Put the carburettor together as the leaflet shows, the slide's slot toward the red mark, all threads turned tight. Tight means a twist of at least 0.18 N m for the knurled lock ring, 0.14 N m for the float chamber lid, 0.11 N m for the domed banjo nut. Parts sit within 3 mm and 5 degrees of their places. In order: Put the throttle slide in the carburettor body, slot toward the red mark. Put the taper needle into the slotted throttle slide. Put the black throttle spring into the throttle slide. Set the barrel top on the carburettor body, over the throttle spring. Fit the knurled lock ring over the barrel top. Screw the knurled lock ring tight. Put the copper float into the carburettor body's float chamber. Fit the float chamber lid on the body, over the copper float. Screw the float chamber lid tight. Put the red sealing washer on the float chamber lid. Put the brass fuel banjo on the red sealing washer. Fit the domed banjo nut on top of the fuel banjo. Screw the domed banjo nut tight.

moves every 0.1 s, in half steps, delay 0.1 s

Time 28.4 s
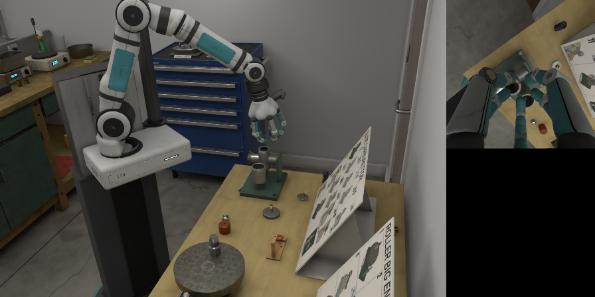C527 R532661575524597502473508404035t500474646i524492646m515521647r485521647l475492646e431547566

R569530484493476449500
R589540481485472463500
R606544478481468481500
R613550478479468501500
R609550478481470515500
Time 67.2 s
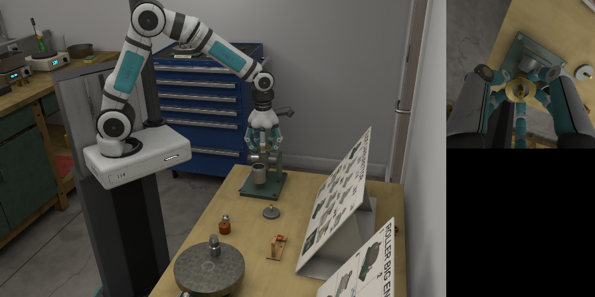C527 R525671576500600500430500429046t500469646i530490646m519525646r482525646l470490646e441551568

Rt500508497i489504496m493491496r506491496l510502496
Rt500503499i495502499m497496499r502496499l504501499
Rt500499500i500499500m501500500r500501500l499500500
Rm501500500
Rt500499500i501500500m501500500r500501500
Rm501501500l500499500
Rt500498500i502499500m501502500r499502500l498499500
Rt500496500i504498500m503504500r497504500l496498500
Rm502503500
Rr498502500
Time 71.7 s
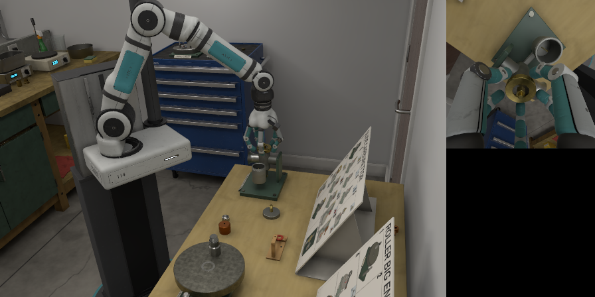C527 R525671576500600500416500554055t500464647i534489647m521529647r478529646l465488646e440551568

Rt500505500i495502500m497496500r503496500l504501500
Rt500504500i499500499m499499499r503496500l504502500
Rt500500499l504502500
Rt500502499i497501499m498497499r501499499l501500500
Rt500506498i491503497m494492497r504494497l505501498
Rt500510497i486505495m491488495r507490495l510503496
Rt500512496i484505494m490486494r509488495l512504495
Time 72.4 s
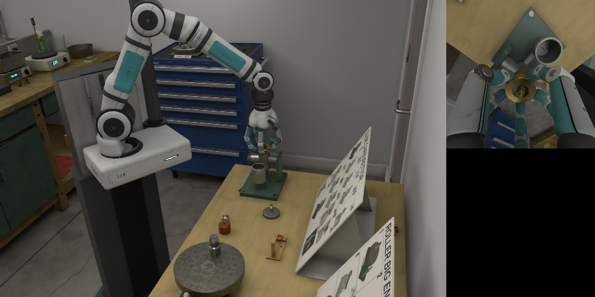C527 R525671576500600500416500554047t500468647i530490647m518526647r481525646l470490646e441551568

R497498501500526500500i485505494r509489494l512504495
R497498501500568500500m492486494
R497498501500596500500
R498498499500606500500
R498498499500606500500
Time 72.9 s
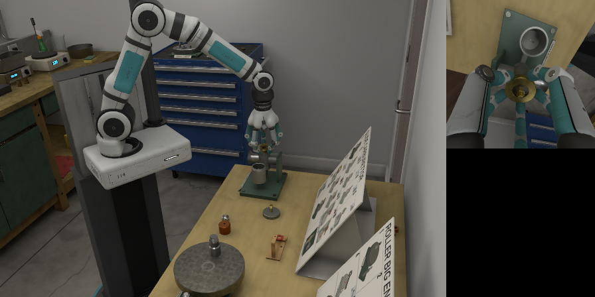C527 R525671576500600500454500589046t500469647i529490647m518525647r482525646l470490646e441551568

R498498499500606500500
R498498499500606500500
R498498499500606500500
R497498501501606498500
R497498501501604498500i486507494l512503495
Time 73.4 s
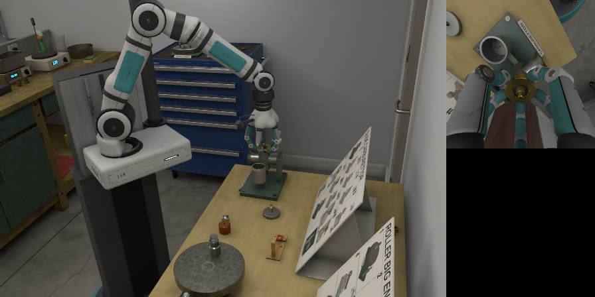C527 R525671576500600500548501588046t500469647i529490647m518525647r482525646l470490646e441551568

R498498499500604500500
R498498499500606500500
R497498501500606500500
R497498501500606500500
R498498499500606500500
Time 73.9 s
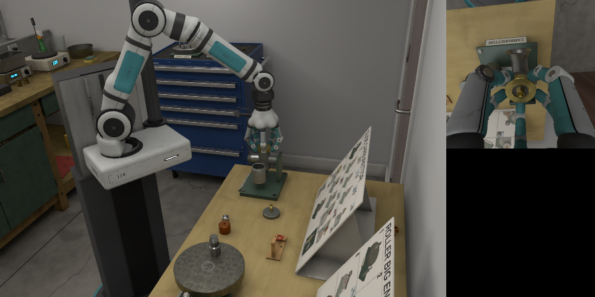C527 R525671576500600500600500510046t500469647i530490647m518525647r482525646l470490646e441551568

R498498499500606500500
R497498501500604500500
R497498501500604500500
R497498501498606499500
R498498499498606499500
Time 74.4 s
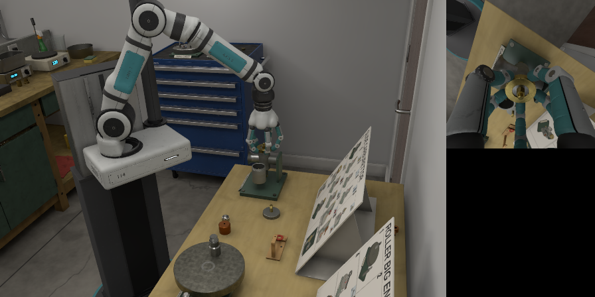C527 R525671576499600500571501430046t500469647i530490647m518526647r482525646l470490646e441551568

R498498499500606500500
R498498499501606498500
R497498501500606500500
R497498501500604500500
R497498501500604500500
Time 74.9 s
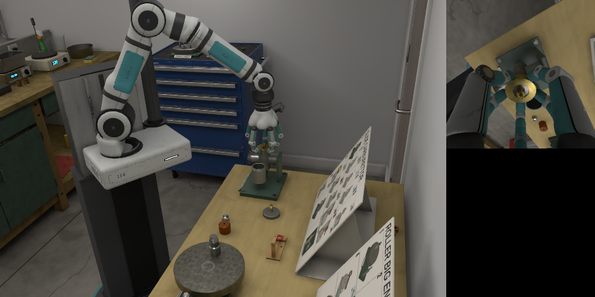C527 R525671576500600500472500404046t500469647i530491647m518526647r482525646l470490646e441551568

R497498501500586500500
R497498501500546500500
hold
hold
Rt500509497i489505496m494488495r506491496l509503496
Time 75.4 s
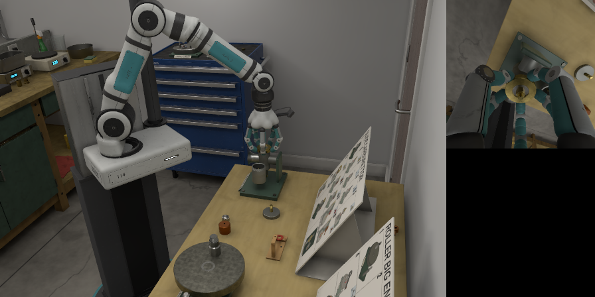C527 R525671576500600500430500429046t500469647i530491647m518526647r482525646l471490646e441551568

Rt500503499i496502499m498495499r503496499l504501499
Rt500499500i500499500m500501500r500501500l499500500
hold
R498498499t500499500i500500499m500500499r499501500
Rt500499500i501500500m500500499l499500500
Rt500497500i502499500m502502500r498502500l497499500
Rt500494500i506498500m504505500r497504500l494498500
Rt500495500i505499500m504504500l495498500
Ri503499500m502502500
R498498499500496500500l500500501
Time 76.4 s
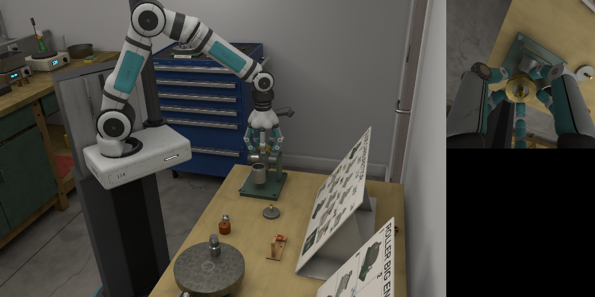C527 R525671576500600500430500429059t500462647i536488647m522531647r478530647l464489646e441551568

R497498501500462500500
R497498501500420500500
R498498499500400500500
R498498499500396500500
R498498499500394500500
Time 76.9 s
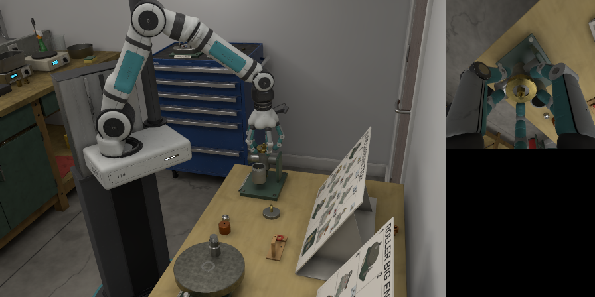C527 R525671576500600500471500404061t500462647i536488647m523531647r477531647l464488647e441551568

R497498501500394500500
R498498499500394500500
R498498499500394500500
R498498499500396500500
R497498501500396500500
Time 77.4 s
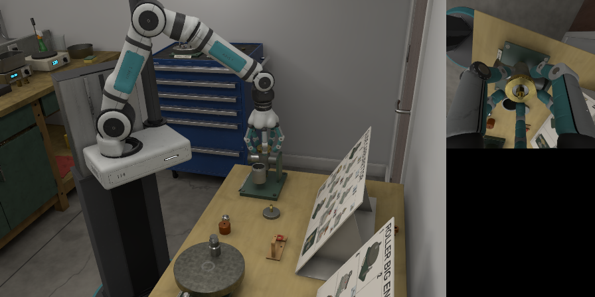C527 R525671576500600500563500423061t500462647i536488647m523531647r477531647l464488647e441551568

R497498501500394500500
R498498499500394500500
R498498499500396500500
R498498499500396500500
R497498501500394500500
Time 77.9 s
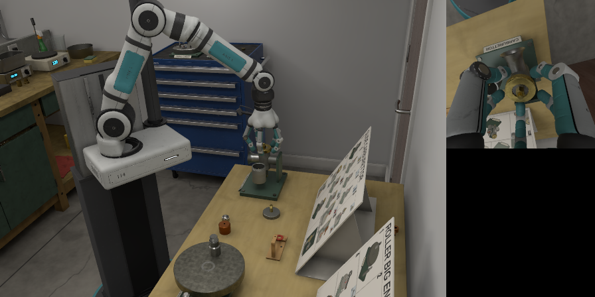C527 R525671576500600500600500509061t500462647i536488647m523531647r477531647l464488647e441551568

R497498501500394500500
R498498499500394500500
R498498499500396500500
R498500499500396500500
R496500500500394500500
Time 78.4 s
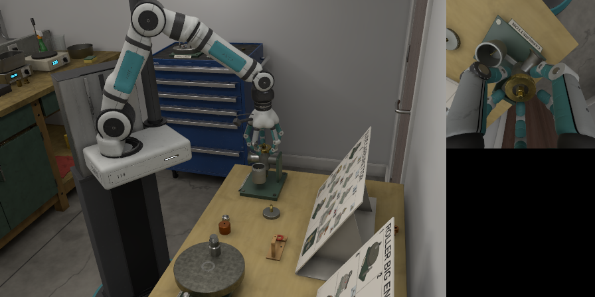C527 R525671576500600500549500587061t500462647i536488647m523531647r477531647l464488647e441551568

R496498500500394500500
R498496499500394500500
R498498499500396500500
R498500499500396500500
R497498501500396500500
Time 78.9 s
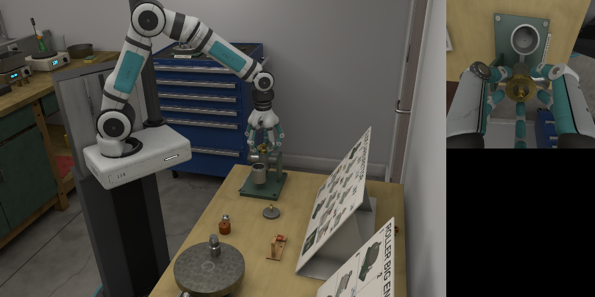C527 R525671576500600500455500589061t500462647i536488647m523531647r477531647l464488647e441551568

R498498499500426500500
R498498499500468500500
hold
hold
R497498501501500498500t500504500i497501500m498497500r502498500l504501500
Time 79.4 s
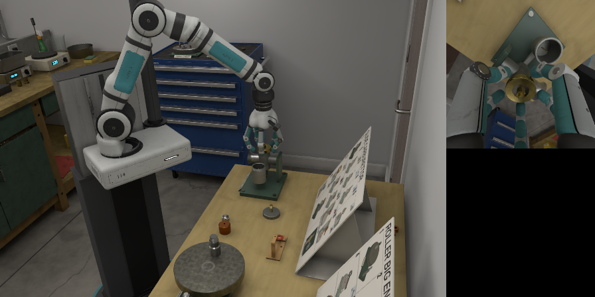C527 R525671576500600500416500554061t500462647i536488647m523531647r477531647l464488647e441551568

Rt500506500i494502500m496495500r503496500l506502500
R498498499500500500500t500506500r503496500l506502500
Rt500506500i494502500m496495500r503495500l506502500
Rt500505500i495502500m497495500r503496500
Rt500501499i499500499m499499499r503496500l501500499
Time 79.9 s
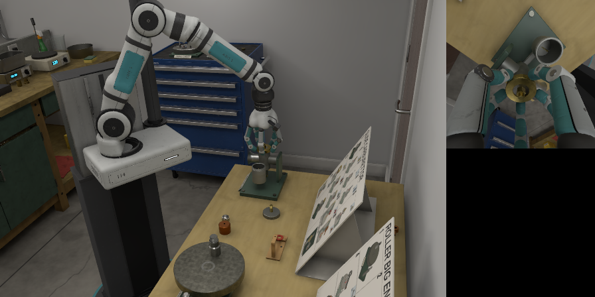C527 R525671576500600500416500554050t500468647i531490647m519527647r480527647l469490648e441551568

Rt500506497i492502496m495493496r504494497l509503496
Rt500511495i485504493m491487493r508489494l516505493
Rt500516493i479507490m488482490r511484490l522507489
Rm488482491r511484491
R497496501500512500500
R497496501500552500500l521505490
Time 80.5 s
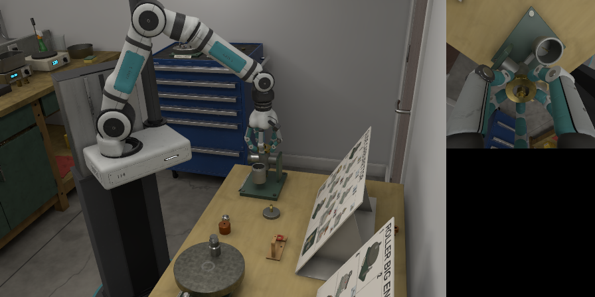C527 R525671576500600500416500554046t500469646i530491646m518525646r482525646l471491647e441551568

R498496499500588500500m487483491
R497496501500602500500
R497496501500604500500
R497496501500604500500
R497496501500604500500
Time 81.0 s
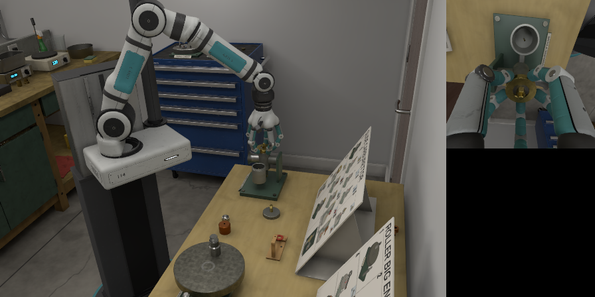C527 R525671576500600500474500596046t500469646i530490646m518525646r482525646l471491647e441551568

R497496501500604500500
R497496501500604500500
R497496501500606500500
R497496501500606500500
R497496501500604500500
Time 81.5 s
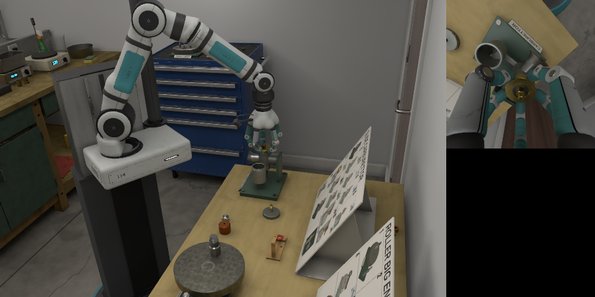C527 R525671576500600500556500583046t500469646i530490646m518525646r482525646l471491647e441551568

R497496501500604500500m488484491l522504490
R497496501500604500500
R497496501500604500500
R497496501500604500500
R497496501500606500500
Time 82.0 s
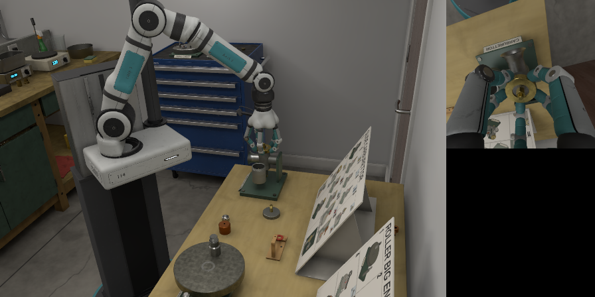C527 R525671576500600500600500500046t500469646i530491646m518525646r482525646l471491647e441551568

R497496501498606499500
R497496501498604499500
R497496501501604498500
R498496499501598498500
R498496499500576500500
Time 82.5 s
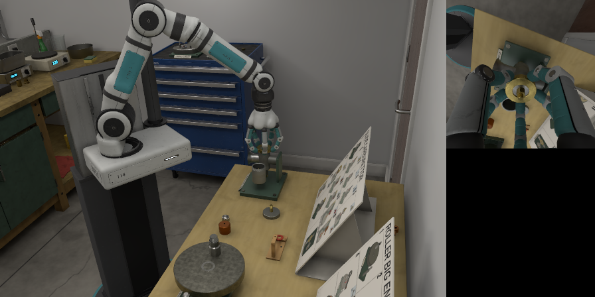C527 R525671576500600500557500418046t500469646i529491646m518525646r482525646l471491647e441551568

R499496502500556500500
R500496500500550500500
R500496500500548500500m485485491r508482491l522503490
R500496500500548500500
R498496499500548500500
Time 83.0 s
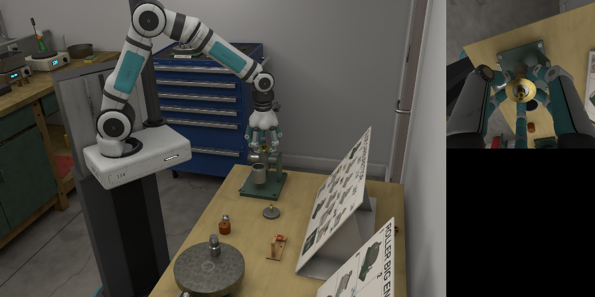C527 R525671576499600500495500400046t500469646i529489646m519525646r483526646l471491647e441552568

R498496499500548500500
R498496499498548499500
R498496499499548497500i482509491
R498496499501544498500
R498496499500534500500i482511491m484486491r506481491l523501490
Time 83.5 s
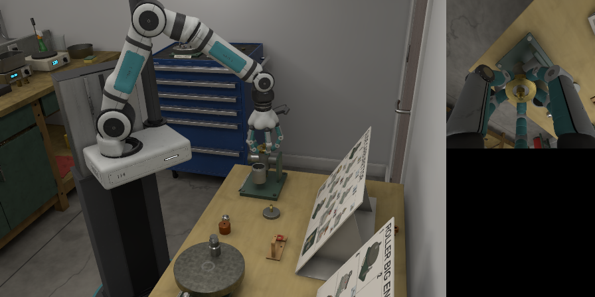C527 R525671576500600500453500412046t500469646i529488646m520524646r484526646l470492647e441551568

R498496499500524500500i483513491m482488491r505480491l524499490
R498498499500496500500
Ri484515491m480489491r504479491l524497490
R498498499500496500500
hold
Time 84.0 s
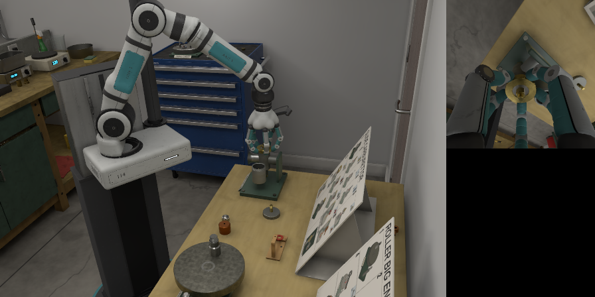C527 R525671576500600500445500416046t500469646i528488646m520524646r483526646l471491647e441551568

Rr506479491l523501490
Rt500510496i488508494m489490494r506486494l516502493
Rt500503499i497503499m496497499r501496499l505501499
Rt500499500i501500500m500501500r500501500l499500500
Rm500501500r499500500
Rt500499500r499500500
Ri501500500m500501500r499500500l500499500
